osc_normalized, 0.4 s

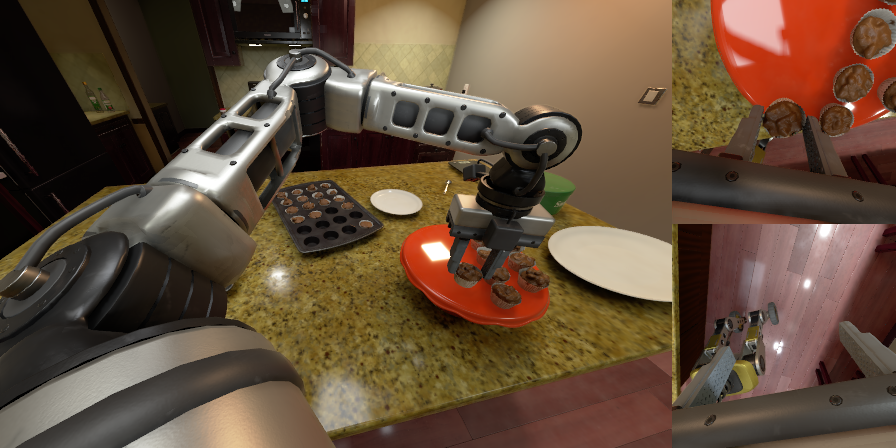R 300 -356 396, 0 0 -100, 0 -100 0, 110. L 438 119 164, 0 0 -100, 58 -81 0, 43. Base. Head 49 35. Camera 97 66 440, 53 62 -58, 76 -65 0

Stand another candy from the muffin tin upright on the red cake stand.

[0.000, 0.000, 0.000, 0.000, 0.000, 0.000, -1.00, 0.007, -0.055, -0.175, 0.007, 0.005, 0.001, 0.27, 0.000, 0.000, 0.000, 0.000, 0.000]
